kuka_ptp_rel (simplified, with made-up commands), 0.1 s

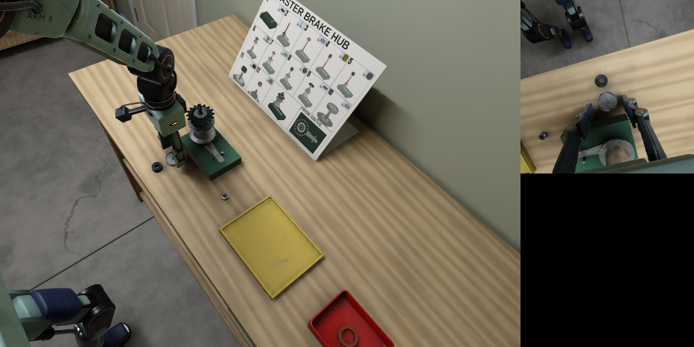R joints -14 44 11 99 -12 38 33, 502 198 890, 0 0 -100, 2 100 0, 61. Torso joints 411. Base. Camera 317 -296 1573, 40 37 -84, 77 -64 8

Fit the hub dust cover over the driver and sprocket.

PTP_REL {A1 -0.09, A2 0.41, A3 -0.13, A4 0.07, A5 -0.08, A6 -0.52, A7 0.07}
